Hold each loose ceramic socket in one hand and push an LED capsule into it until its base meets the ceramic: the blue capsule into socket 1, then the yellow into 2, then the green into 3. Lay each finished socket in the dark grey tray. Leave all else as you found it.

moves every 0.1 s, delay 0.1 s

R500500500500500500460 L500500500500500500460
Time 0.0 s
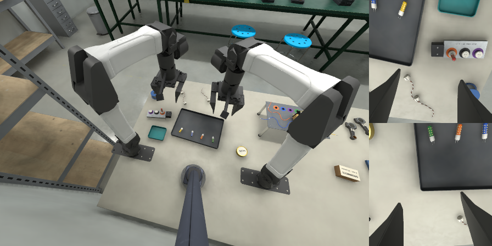C560 R539620330500600499402500522075 L478618348499600497403500523075

R500500500500500500460 L501499503501499499460
R500500500500500500460 L502497507502496498471
R498500500500500500480 L506501517502493499500
R493499498 L510508529501490500500
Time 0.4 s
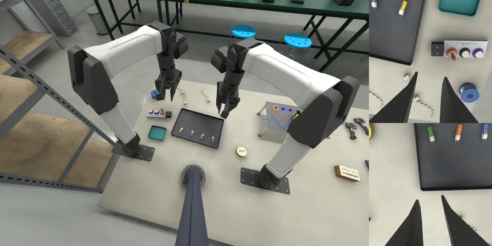C560 R539620330500600498402500522027 L478617350499600498402500519033

R484504496500501500500 L512516537500489501500
R473513494 L512522540500488501500
R467521493 L513524541501488501500
R466526491500501499500 L512526541502488501500
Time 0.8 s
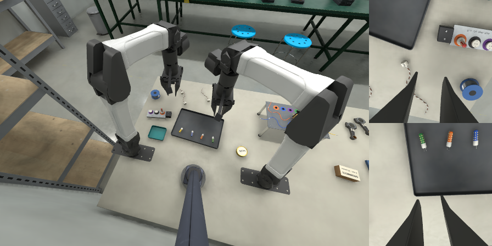C560 R531623328499600499403499522027 L483625363498600496400498505033

R467530489 L512527541502488501500
R467532489 L512528542502488501500
R467534490499501498500 L512530542502487501500
R467536491 L510533542503487501500
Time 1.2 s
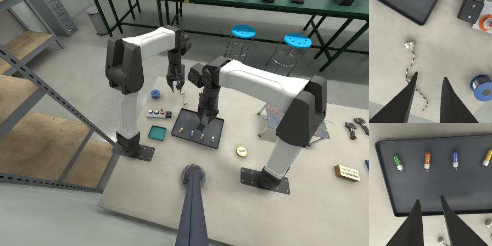C560 R518633324500600499403500523027 L488634377498600497401498490033

R470537491500502498500 L509534539502487501500
R475536491 L507532534502487502500
R482531492 L505528526502488502500
R489526494 L502522518502491502500
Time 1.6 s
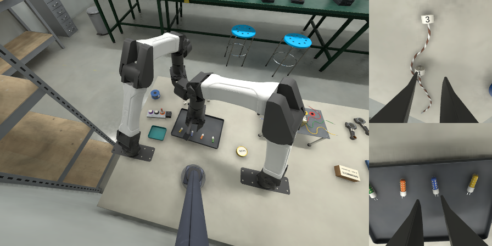C560 R507645321500600499403501525027 L491646389497600498404496473033

R495518497500500498500 L500515511502494501500
L500509508
hold
hold
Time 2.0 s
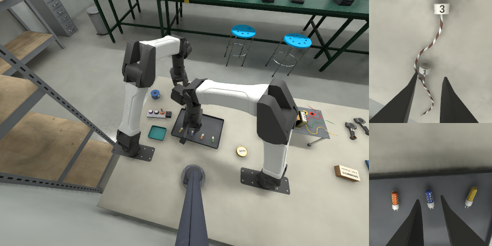C560 R507647320501600499403501524027 L492648390497600499405497470033

R501507501500501499500 L500507504500498501494
R502508503499501499500 L502509505
R504511504499501499500 L504512505500498501500
R505514505498502500500 L506514504500498501500
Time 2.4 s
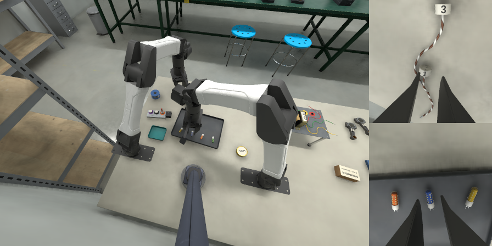C560 R507648321501600498403502525027 L493650390497600498405496469027

R505516505 L507515504500498500500
R503516503498502501500 L507515503500498500500
R501515501 L506513501499499499500
R501512500497501500500 L505512499
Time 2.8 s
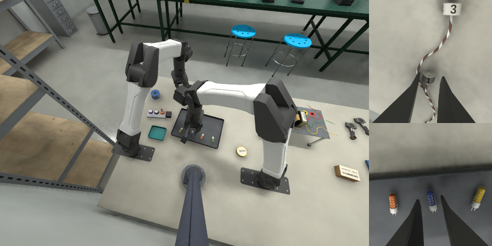C560 R508652322500600497404501527027 L494653391497600497406496467027

hold
R501507500 L503509498
hold
hold
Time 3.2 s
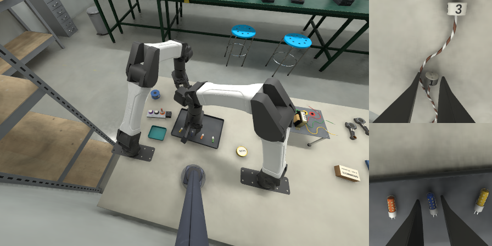C560 R509653322500600496404501528027 L494654391497600498405497468027

R500503500500500500481 L502504499499500500484
R500501500 L501501499500500500500
R501500501 L501501499
R501500501500500500497
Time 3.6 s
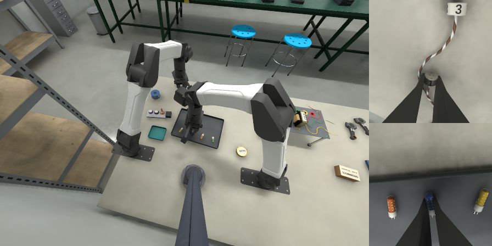C560 R509653322501600496404502528009 L494654392497600498406496467016

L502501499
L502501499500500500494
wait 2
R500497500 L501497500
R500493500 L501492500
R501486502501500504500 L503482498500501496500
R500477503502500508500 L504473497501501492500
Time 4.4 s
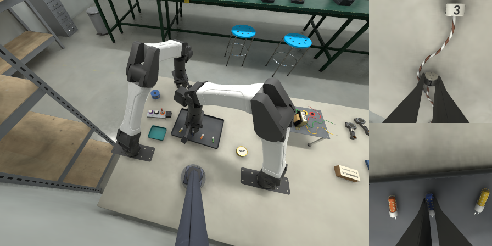C560 R509651322499600496404500528009 L494651391499600496405498468016

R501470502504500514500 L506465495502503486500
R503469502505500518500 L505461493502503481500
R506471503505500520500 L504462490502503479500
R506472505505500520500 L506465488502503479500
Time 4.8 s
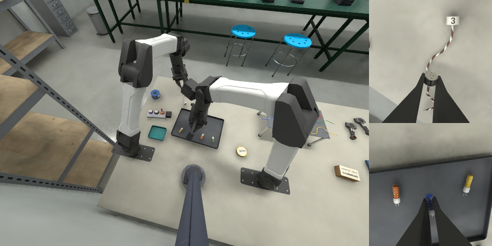C560 R510641323480598501406481528009 L496641388518598497406517471017

R507473505506500521500 L507467485502504479500
R508473505506499520500 L508469484502504479500
R510473506506499521500 L508470483502504479500
R511473507506500521500 L510470482503504479500
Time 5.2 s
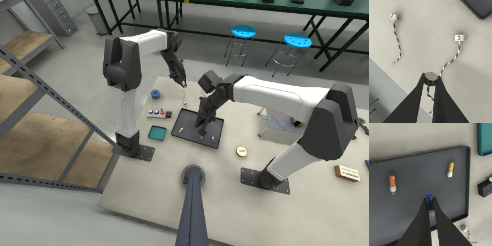C560 R513630326452587507416452526009 L500629381546589497414544475016

R512475507506500521500 L511471480503504479500
R513476507506500520500 L512472479503504479500
R514477508507500520500 L512474478502504478500
R515477508507500520500 L513475477502504478500
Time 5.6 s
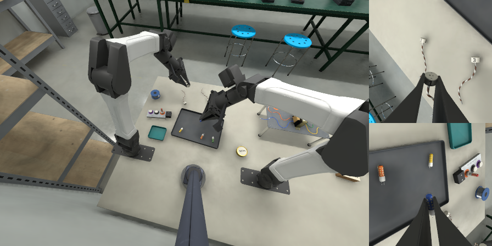C560 R518623328434574513430433524009 L504621374566575495426564480016

R514477508507499520500 L513477476502503479500
R515476509506499521500 L515477476502503479500
R515476511506500521500 L516478476502503479500
R516477512507500520500 L519479476502504479500
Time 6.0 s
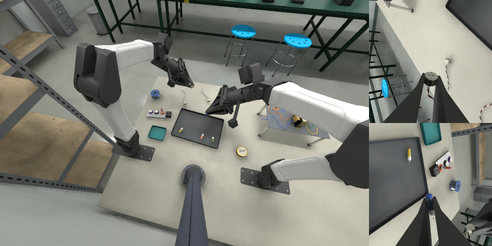C560 R524614333415550517453414518009 L510613365585553494447583485016

R514478512507500520500 L520481476502504479500
R512479513507500520500 L522483477501504479500
R505482514506500519500 L522487478501504480500
R499485515505499519500 L522489480501505480500
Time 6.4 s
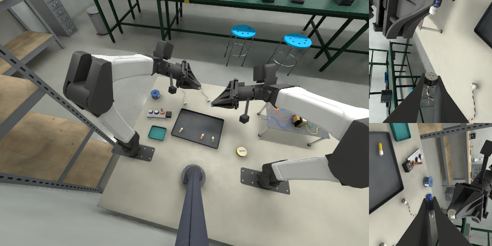C560 R528607337406529521473404511009 L518608359594532491468594487016

R493493512503499519500 L520491484501506479500
R491501507502499518500 L517493487500506480500
R492505502501499514500 L512500490499505484500
R493505497501498510500 L507505491498505489500
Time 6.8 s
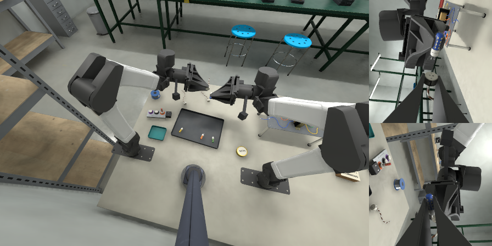C560 R524604342402503522498400506009 L525605355599504487495599490016

R495504495500497506500 L503506492
hold
hold
hold
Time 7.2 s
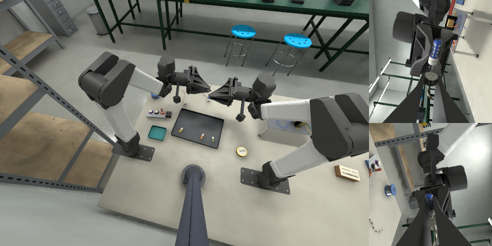C560 R524604342402499520502400505009 L525605354599501485497599490016

R499506496498498499500 L500502495500503500500
L500501494500504501500
R499507497497497499500 L501500495
R499506498 L502498496500503501500
R498505500498498499500 L502495496
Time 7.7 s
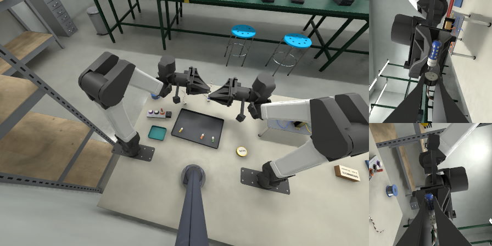C560 R524605341402500519501400506009 L525606353599502483496599489016

hold
R499502501
hold
hold
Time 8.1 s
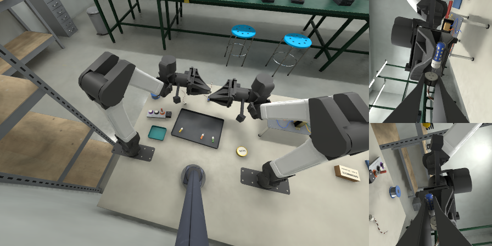C560 R524606341402501519500400507009 L526606353598503483495599488016

hold
R499499503501500500500 L500497497
R499497506502502500500 L500499496502502500500
hold
R499497504502501500500
L500497497501502499500
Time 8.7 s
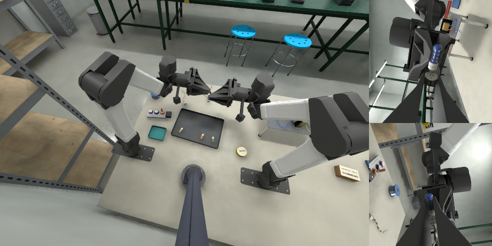C560 R524606342402501520500400507009 L526607352598503482495599489016

hold
hold
R499499502 L500496497502502499500
R499500502501501500500 L500494498
hold
L501494498
R499500501501500500500 L501494498502502498500
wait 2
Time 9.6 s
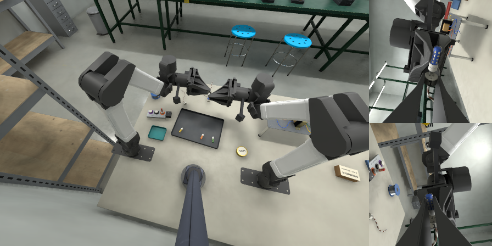C560 R524606342402501520500400507009 L526606352598503482495599490016

hold
L500497497501502499500
R499500502501501500500 L499497496501503500500
hold
R500501503 L499497495500503500500
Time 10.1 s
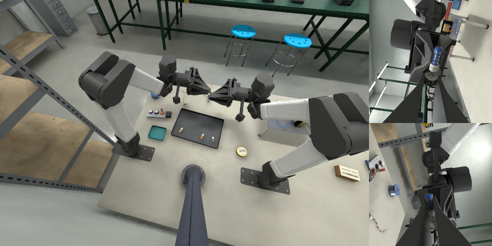C560 R524606342402501520500400507009 L525606352598503481495599490016

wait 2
R501500511501506500500 L496497487500508499500
R504499521501511500500 L494497477500513499500
R508499531501516499500 L490497467499518499500
R513498542502523499500 L486497456499524499500
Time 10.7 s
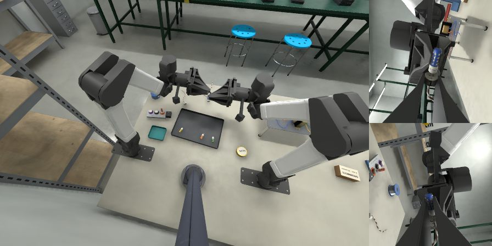C560 R524606343402501522500400507009 L525606351598503479495599490016

R519498555502530499500 L481496444498531499500
R525497566502536500500 L476496435498537499500
R526497566502536500500 L475496434498538499500
hold
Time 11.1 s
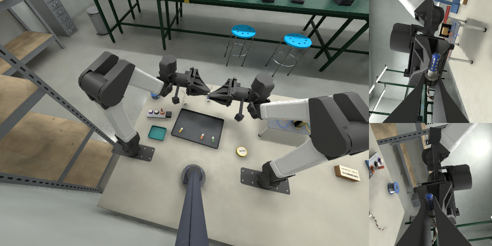C560 R524606344403502524500400507009 L525606350597501477496599489016

hold
R520498552502528500500 L481495448500530499500
R514498539501521500500 L487497460500523500500
R509499527501515500500 L491502472499516501500
R504499514501508500500 L494505484497509502500
R501500502501502500500 L497506497497502501500
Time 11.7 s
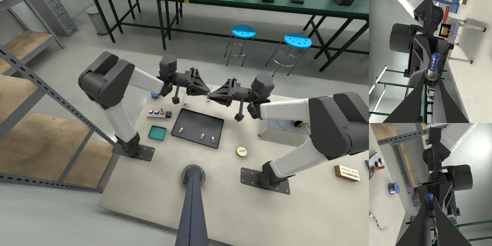C560 R524606344403502523500400507009 L525605351598502478496600491016

R499500493500497500500 L499507507496496501500
R499500497501499500500 L498506503497498501500
R501501504501502500500 L498505494497503501500
R502501506501503500500 L498503493498504501500
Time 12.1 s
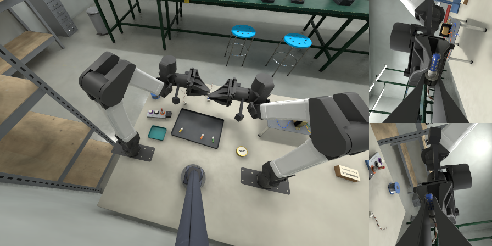C560 R524606343403501523500400507009 L525606351598503479495599489016

hold
hold
R501501504501502500524
hold
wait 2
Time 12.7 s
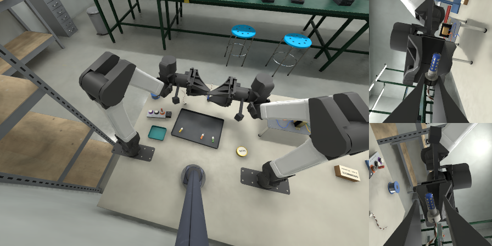C560 R524606343403501523500400507033 L525606351598503479495599489016

L497501496
R504501502 L495501496
R508501502 L492501495
R514502501501501497500 L486502495500502503500
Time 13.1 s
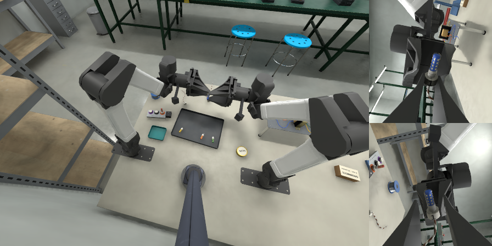C560 R526606344403502524500400507033 L524607351597503477494599488016

R520503500501499493500 L481503493502501507500
R521502504501498489500 L479504488504501511500
R520499510502498486500 L481506484506502514500
R515499514503497485500 L483507483507502516500
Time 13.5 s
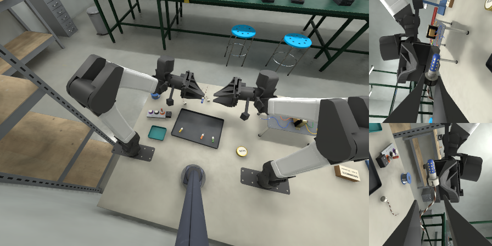C560 R532610346404516523486401509033 L517611347596518476480597491016

R511502516503497484500 L486509484508501517500
R506508520502497483500 L488510484508501517500
R505514523500498482500 L491511485508501517500
R503517523499498481500 L493513485507501517500
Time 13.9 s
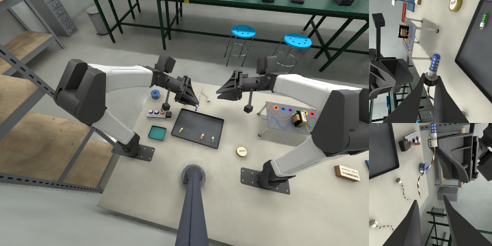C560 R536613354410539520461408505033 L511618339586545477454589500016

R500518522499497481500 L493515485507501518500
R497518521499496480500 L494517486508502519500
R497519520499496480500 L495517487508502519500
R497520518499496480500 L495519489508502518500
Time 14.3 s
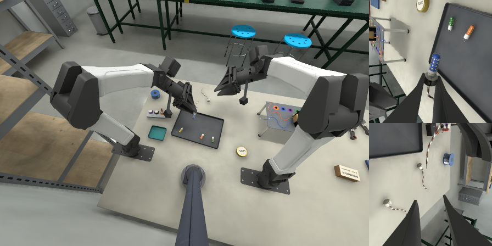C560 R535618361421559516441419504033 L509625334574564479435576507016

R498522516499496481500 L495520490508502518500
R497523516499496480500 L494521491508502519500
R497523516499496480500 L495521492507502519500
R497523516498496480500 L495524493506501520500
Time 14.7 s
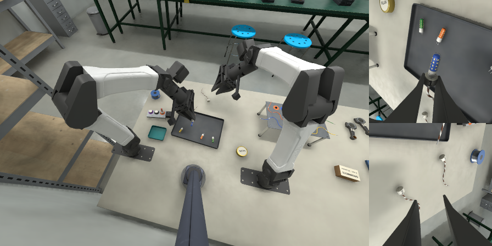C560 R534627368440579513421439501033 L507635330553584486418555516016

R498523514498496480500 L496525493506501520500
R497525513498496479500 L496524494506500520500
R497526511498495479500 L497523496506500520500
R497527510498495480500 L496522497506500519500
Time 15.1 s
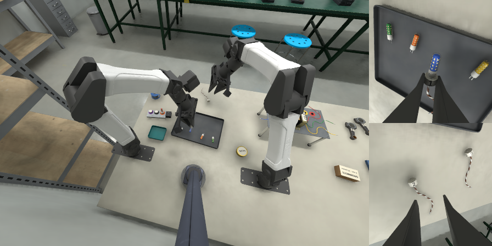C560 R533634374459591510409459498033 L505643328533594492408534520016

R499528507498495480500 L496522498505501519500
R500528504498495479500 L496519499506501520500
R500525501498494480500 L497517500506500520500
R499520502500489484500 L498513500505500517500
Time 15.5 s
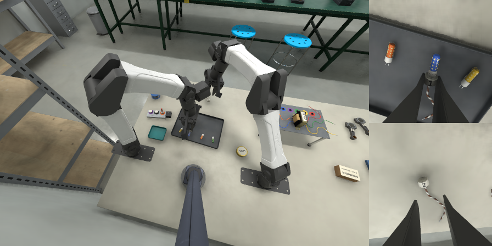C560 R533643376484598507401484494033 L503651327508600500403508524016

R498515503501486489500 L498511500503500513500
R499511502501489494500 L500507500502500508500
R500507500500494497500 L500507500
L500507500501500503500
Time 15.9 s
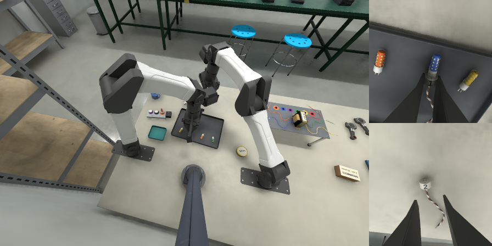C560 R532646378492599508402493481033 L503652327498600503403497524016

hold
hold
L501501500500500500511
L502497500500500499500
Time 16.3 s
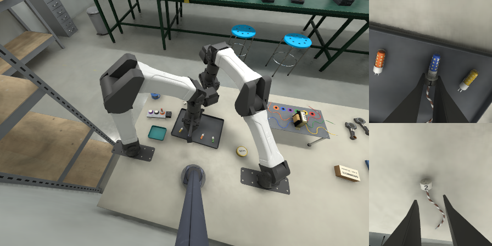C560 R532646378492599508402493481033 L503652327498600503403497524027

L501498500501500500500
L499497500501500502500
L497489501500502502500
L495479501499505501500
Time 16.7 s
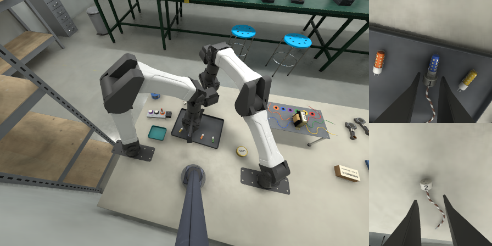C560 R532646378492599508402493481033 L502650327495600502404495526027

L489478501498509500500
L481481501498512499500
L478488502497513498500
L476495500496513498500
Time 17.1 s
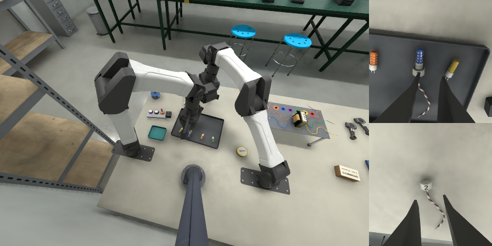C560 R532646378492599508402493481033 L497645328496600501408496539027

L480501498496511499500
L487503497496508499500
hold
L498500499499502498500
